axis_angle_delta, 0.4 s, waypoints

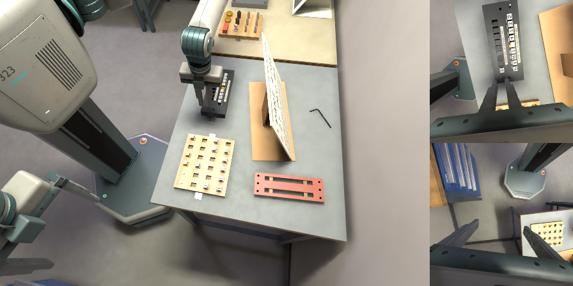R 393 -260 1074, 0 0 -100, 0 100 0, 128. L 412 260 874, 0 0 -100, 97 26 0, 22. Base. Camera 701 -162 1540, -24 38 -89, 89 44 -5

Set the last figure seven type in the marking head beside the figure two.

right position: 0.0 -0.1 0.0; rotation: 1.00 -0.03 0.00 0.1
left position: 0.9 -12.4 -1.1; rotation: -0.01 0.98 0.21 0.1
base: 0.0 0.0 0.0
